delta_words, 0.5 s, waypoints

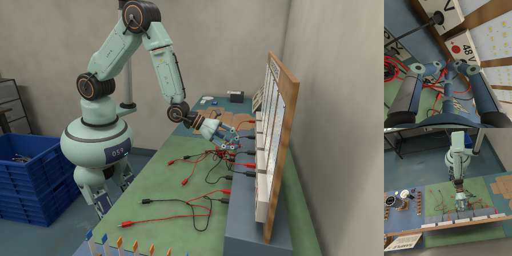R 164 387 732, 87 44 -23, -1 -44 -90, 4, tips 0 -13 146, 4 2 142, -10 7 146. Base. Camera 556, 0 40 92, 100 1 0

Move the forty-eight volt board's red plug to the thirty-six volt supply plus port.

R left 70 down 40 away 20 tipnear 1 open 8t500523486i485491488m524476477 B499500500
